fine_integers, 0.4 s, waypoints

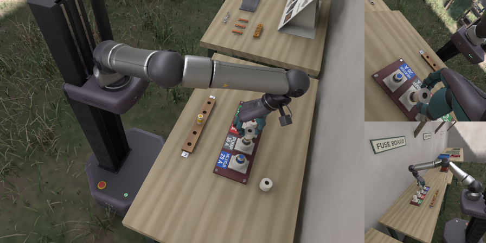R 601 -39 108, 16 4 -99, -96 -24 -16, 29, tips 15 25 124, 24 69 126, 6 69 125, -10 43 56, -22 41 51. Base. Camera 583 -614 848, -22 57 -79, 93 37 0
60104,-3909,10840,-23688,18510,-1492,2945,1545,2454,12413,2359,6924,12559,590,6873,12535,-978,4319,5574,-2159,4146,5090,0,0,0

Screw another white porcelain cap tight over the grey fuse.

60106,-3878,10417,-23753,18464,-1553,1565,1609,3990,12090,2240,6021,12328,565,6165,12300,-999,4259,5590,-2094,4108,5150,1,19,10
